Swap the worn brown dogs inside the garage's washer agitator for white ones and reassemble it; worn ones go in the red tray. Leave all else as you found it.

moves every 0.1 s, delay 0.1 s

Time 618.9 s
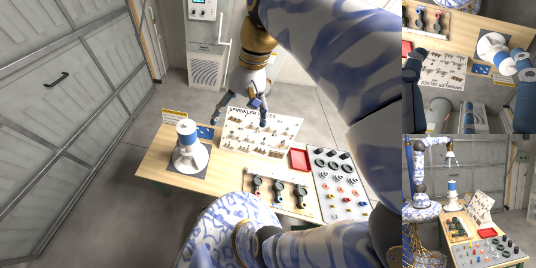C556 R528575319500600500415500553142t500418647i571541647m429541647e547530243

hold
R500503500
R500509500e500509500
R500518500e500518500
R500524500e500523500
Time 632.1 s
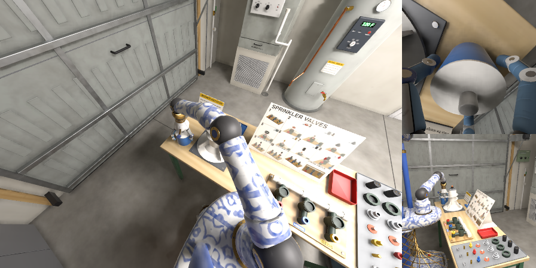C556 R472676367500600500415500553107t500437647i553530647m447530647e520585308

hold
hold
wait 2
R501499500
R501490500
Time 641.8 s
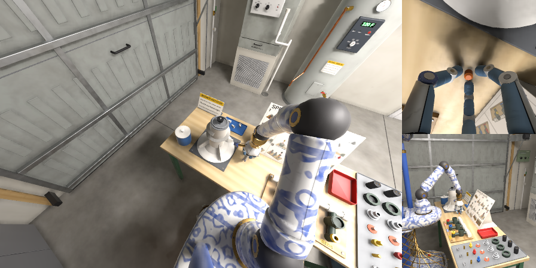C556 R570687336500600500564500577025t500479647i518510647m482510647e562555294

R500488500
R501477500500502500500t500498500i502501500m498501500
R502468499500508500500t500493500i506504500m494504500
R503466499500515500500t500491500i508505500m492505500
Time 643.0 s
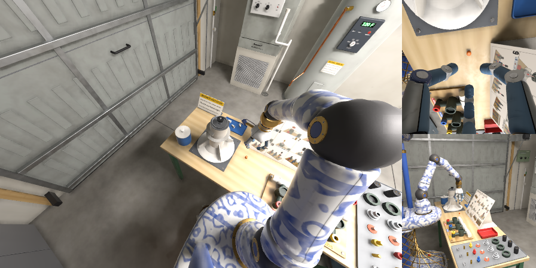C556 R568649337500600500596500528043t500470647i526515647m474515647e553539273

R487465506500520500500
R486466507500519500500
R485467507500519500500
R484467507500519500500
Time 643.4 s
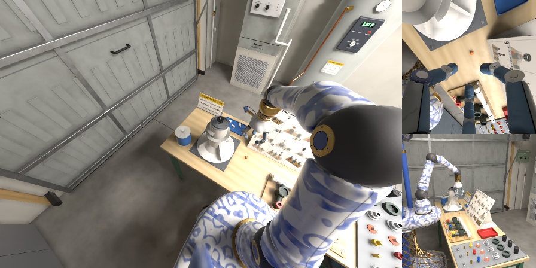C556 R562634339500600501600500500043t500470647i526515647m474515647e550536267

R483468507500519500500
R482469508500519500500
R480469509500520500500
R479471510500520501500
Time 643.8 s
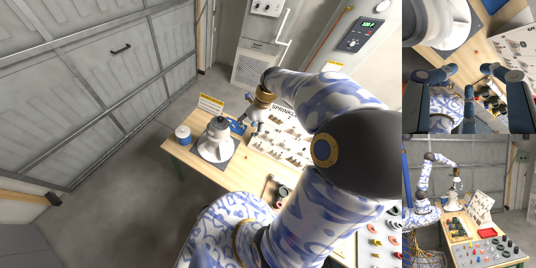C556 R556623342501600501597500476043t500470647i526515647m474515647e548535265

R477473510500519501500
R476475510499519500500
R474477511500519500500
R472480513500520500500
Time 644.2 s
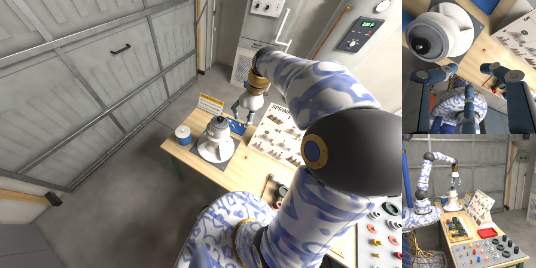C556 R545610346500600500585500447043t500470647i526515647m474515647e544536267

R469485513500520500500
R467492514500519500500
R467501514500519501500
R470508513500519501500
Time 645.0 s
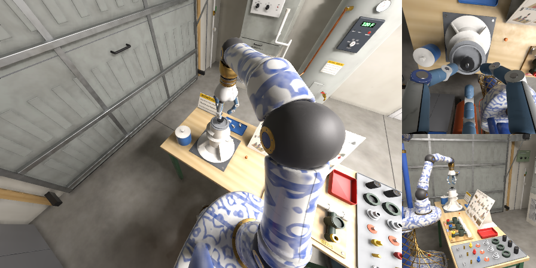C556 R524612355500600500552499414043t500470647i526515647m474515647e535541276

hold
hold
R500508500
R500516500
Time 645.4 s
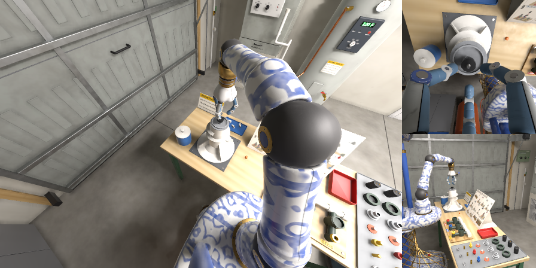C556 R524613355500600500552500414043t500470647i526515647m474515647e535541276

R500520499
R500519499
R500517499
R500515500
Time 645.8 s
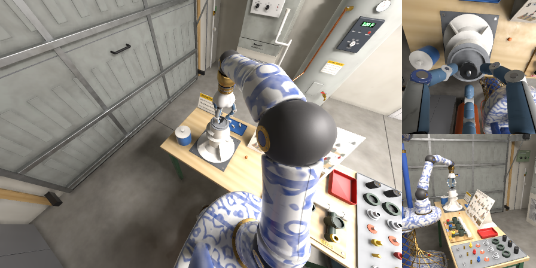C556 R524621355500600500552499414043t500470647i526515647m474515647e535542277

R500510500
hold
hold
Rt500504500i497498500m503498500
Rt500510500i492495500m508495500
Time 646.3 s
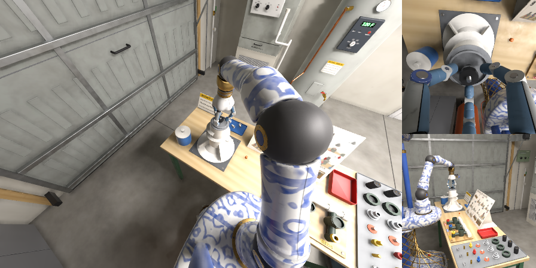C556 R524624355500600500552500414043t500470647i526515647m474515647e535542277

Rt500513500i489493500m511493500
Rt500505499i496498499m504498499
Rt500506497i493496496m507496496
Rt500512493i485491491m515491491
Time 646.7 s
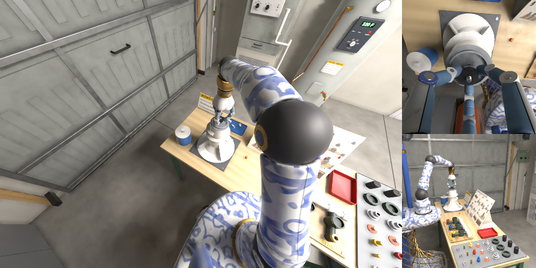C556 R524623355500600500552500414029t500478648i519511648m480512648e535542277

Rt500518491i479488488m521487487
hold
Ri481488489m519487489
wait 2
R501498500500478501500
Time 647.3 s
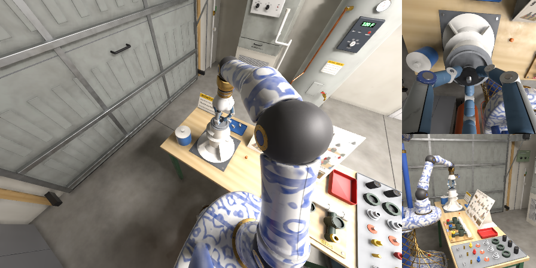C556 R524624355500600500552500414026t500479646i518511646m482511646e535542277

R501498500500456501500
R500498500500445500500
R500498500500444500500
R500498499500444500500i483487490
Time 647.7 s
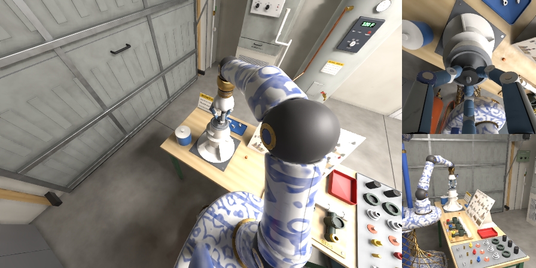C556 R524624355500600500595500467026t500479646i517512646m481510646e538542278

R500498499500444500500
R500498499500444500500
R500498500500444501500i483486489
R500498499500444501500
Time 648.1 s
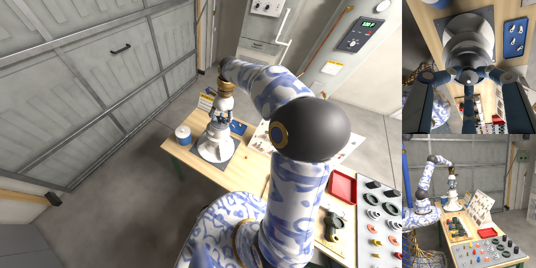C556 R524624355500600500593500536026t500479646i517512646m481511646e540542278

R500498499500444500500
R500498499500444500500
R500498499500444500500
R500498499500444500500
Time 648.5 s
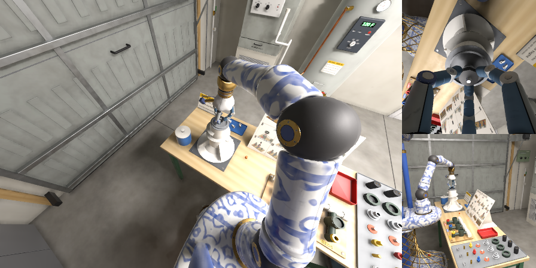C556 R524624355500600500538500592026t500479646i518511646m482511646e544542279

R500498499500444500500
R500498499500444500500
R501498499500445500500
R501497499500444500500i484485489
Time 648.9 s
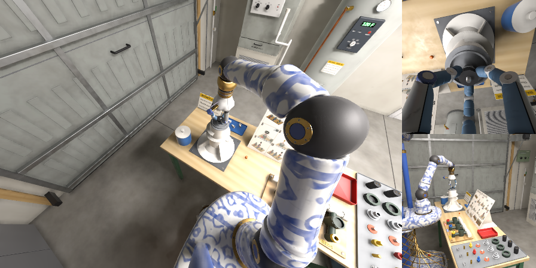C556 R524624355500600500452499587026t500479646i517511646m482511646e548542280

R501497499500444500500
R501497499500444499500
R501497499500444499500
R501497500500444500500
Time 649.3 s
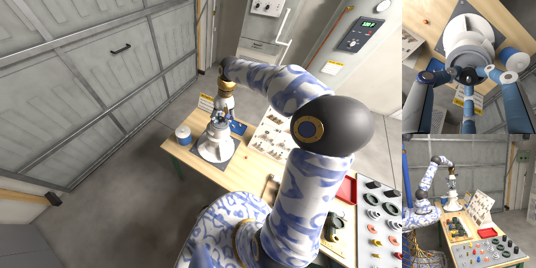C556 R524624355500600500403500526026t500479646i518511646m482511646e552543281

R501497500500444500500
R501497500501444500500
R501497500501444500500
R501497500500443500500
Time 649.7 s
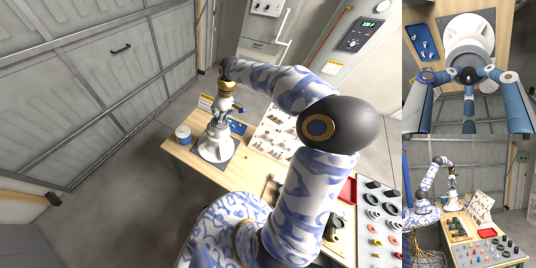C556 R524624355500600500414500448026t500479646i518511646m482511646e556544282

R501497500500444500500
R501497500501444500500
R501497500501448500500
R501497500500466500500
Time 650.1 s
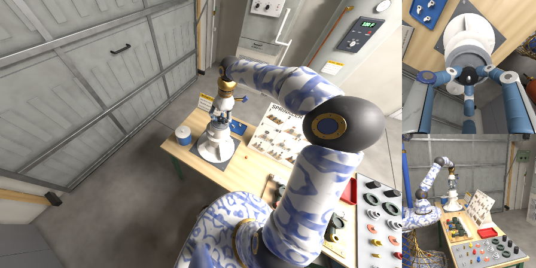C556 R524624355500600500476500403026t500479646i518511646m482511646e561546284

R501497501500487500500
hold
hold
R500500500500500500500
hold
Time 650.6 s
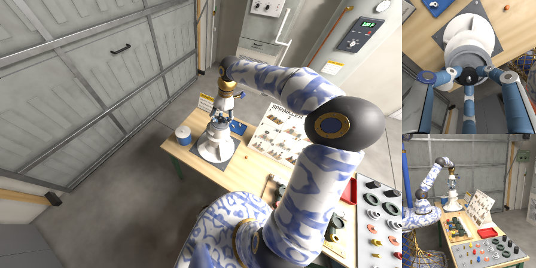C556 R524624355500600500488500401026t500479646i518511646m482511646e561547284

hold
hold
R500500500500500500500
Ri484484489m518486489
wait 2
R501498500500501500500t500512495i488490493m513490493
R501496501500503500500t500504498i496497498m504497498
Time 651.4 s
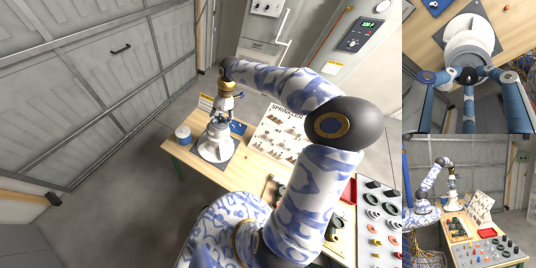C556 R524624355500600500488500401026t500478646i518510646m481510646e561547284

R501496501500508500500t500499500i500501500m500501500
R501497501501515500500t500499500i501501500m499500500
R501497500501530500500t500498500i501501500m499500500
R500499500500545500500t500498500i502501500m498499500
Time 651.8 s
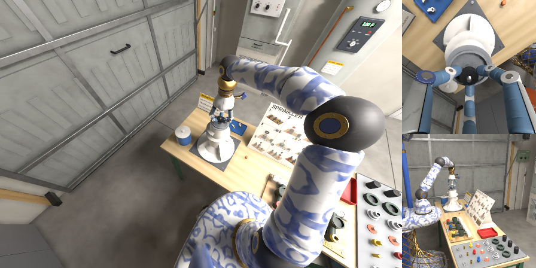C556 R524623355500600501466501406031t500476647i520512646m479513647e560546283

R500500500499553501500t500494500i505503500m495501499
R500500500500554500500t500494500i505503500m495502500
R500500500500554500500i504502500
R499500500500554500500t500498500
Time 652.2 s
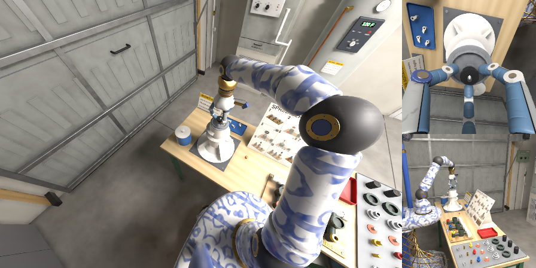C556 R524623355500600501410500456042t500470647i524514646m475514647e555544282

R500500500499555500500m499501500
R500499499499554500500i501500500
R500500499500554500500
R500500500500554500500
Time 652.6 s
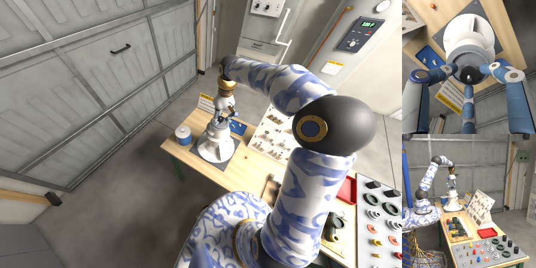C556 R524623355500600500403500522043t500470647i525515646m474515647e552543281

R500500500500554500500
R500500500500554500500
R500500500500554500500
R500500500500554500500
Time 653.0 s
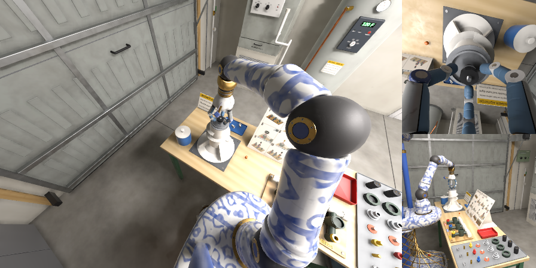C556 R524623355500600500446500584044t500470647i526515646m474515647e549543280

R500500500500554500500
R500499500500554500500
R500499500500554500500
R500500500500554500500
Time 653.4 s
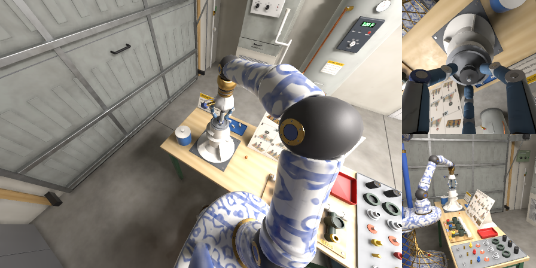C556 R524623355500600500521500598044t500470647i526515646m474515647e545542279

R500500500500554500500
R500500500500554500500
R501500499500554500500
R500500499500555500500
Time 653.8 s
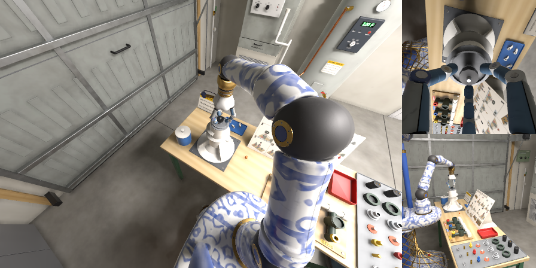C556 R524623355500600500583500555044t500470647i526515646m474515647e542542279

R500500500500554500500
R500500500500554500500
R500500500500554499500
R500499500500554499500t500503500i498499500m503499500
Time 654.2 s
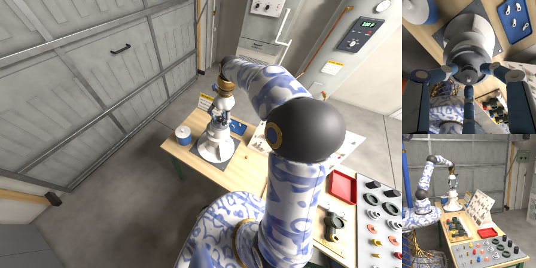C556 R524623355500600500596500471044t500470647i526515646m474515647e538542278

R500500500501554499500t500509500i493496500m507496500
R500500500501551500500t500512500i490494500m510494500
R500500499500535500500t500512500i490494500m510494500
R500500500500518500500t500502499i497499499m503498499
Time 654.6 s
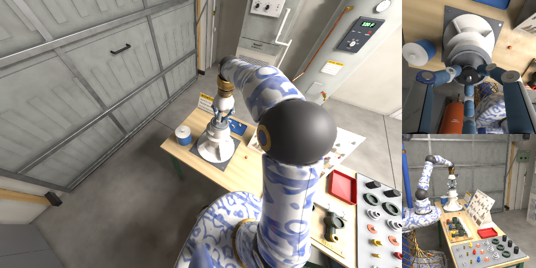C556 R524623355500600500557500418029t500478648i520511647m481512648e535542277

R501500500500506500500t500506496i492496495m507495495
R501500500500498500500t500511493i486493491m513491491
R500500500500478500500t500513494i484492492m515490491
R500499500500458500500i486492493
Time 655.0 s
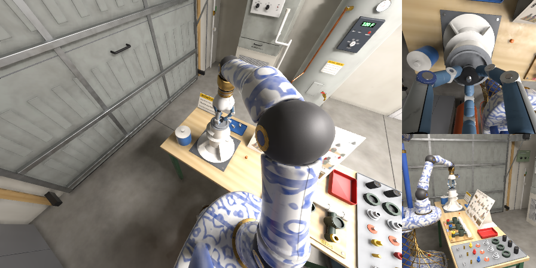C556 R524623355500600500561500421027t500479646i518511646m481511646e535542277

R500498499500446500500
R500498499500444500500
R500498499500444500500i488490493
R500498500500444500500
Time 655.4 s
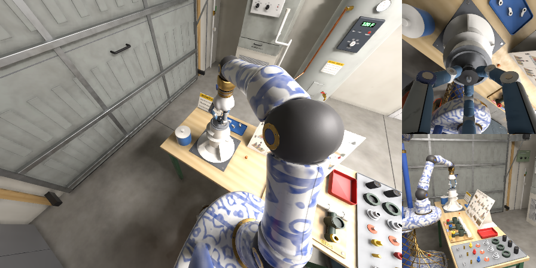C556 R524623355500600500599500488027t500479646i518511646m481511646e539542277

R500498500500444500500
R500498499500444500500
R500498499500444500500
R500498499500444500500
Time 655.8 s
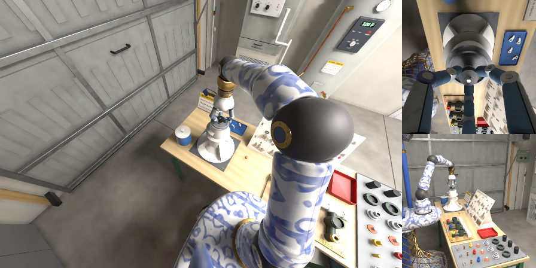C556 R524623355500600501578500563027t500479646i518511646m481511646e542542278

R500498500500444500500
R500498500500444500500
R501498499500444500500
R501498499500443500500
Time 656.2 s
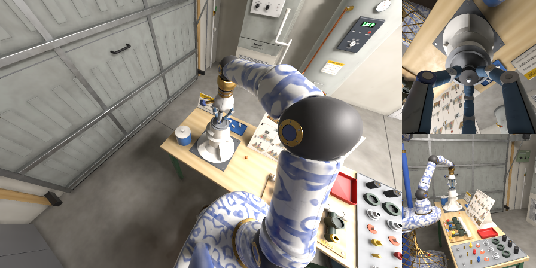C556 R524623355500600501510499600027t500479646i518511646m481511646e545542279

R501498500500443500500
R500498500500444500500
R500498500500444500500
R500498500500444500500
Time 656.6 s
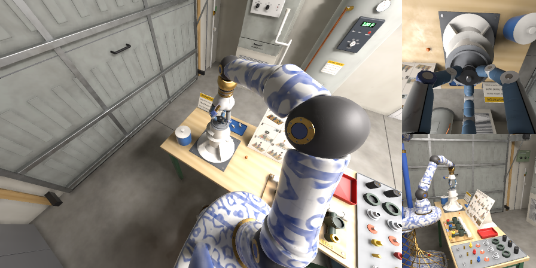C556 R524623355500600500435500576027t500479646i518511646m481511646e549543280

R501498500500444500500
R501498500501444500500
R501498500501444500500
R501498500500444500500i488489493m514490493
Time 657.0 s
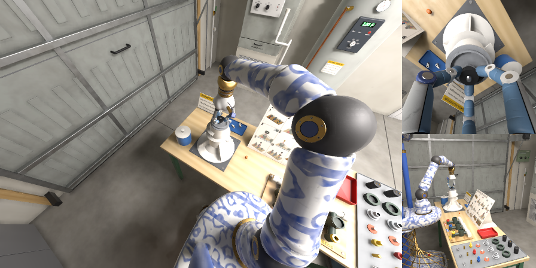C556 R524623355500600500400500505027t500479646i519511646m481511646e553543281

R500498500500444500500
R500497500501444500500
R501497500501445500500
R501498500500444500500
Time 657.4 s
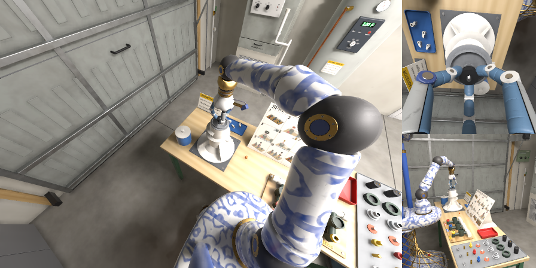C556 R524623355500600500426500432027t500479646i519511646m481511646e557545282

R501497500500444500500
R501497500501448500500
R501498500501466500500
hold
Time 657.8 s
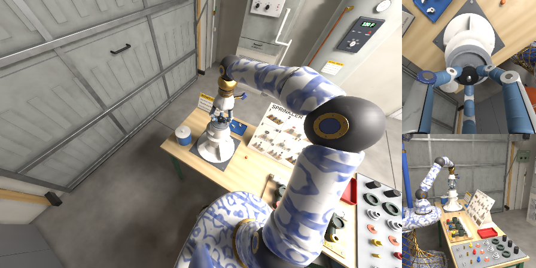C556 R524623355500600500486500401027t500479646i519511646m481511646e561546284

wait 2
Rt500506498i494494497m507495497
R500497500500502500500t500501500i499500500m501500500
R500497500500508500500t500499500i501500500m499500500
R500498500500516500500t500499500i501501500m499501500
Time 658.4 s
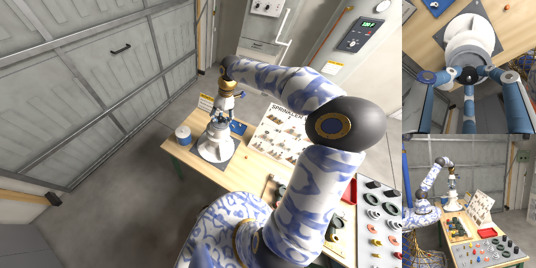C556 R524623355500600500487500401029t500478647i520512646m480512647e561546284

R500498500500531500500t500498499i502501499m498500499
R500499500499545500500t500497499i502501499m498500499
R500500500499552500500t500493499i505503500m495502499
R500500499500554500500t500494500
